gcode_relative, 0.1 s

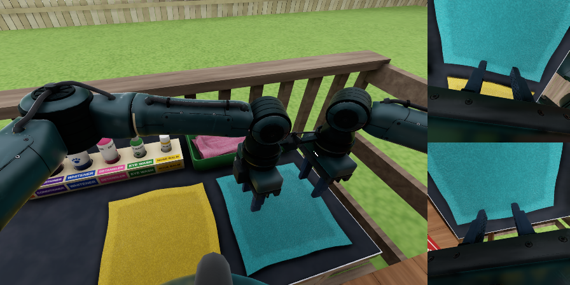R 416 -231 78, 1 0 -100, 97 24 1, 44. L 379 -85 80, -1 0 -100, -97 -25 1, 42. Base. Head 0 42. Camera 113 0 482, 74 0 -67, 0 -100 0

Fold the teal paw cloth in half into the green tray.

T1 G91 G1 X0.5 Y0.1 Z-11.0 A-0.3 B0.1 C0.0 S44.0
T2 G91 G1 X0.0 Y0.4 Z-11.3 A0.0 B-0.1 C-0.2 S42.2
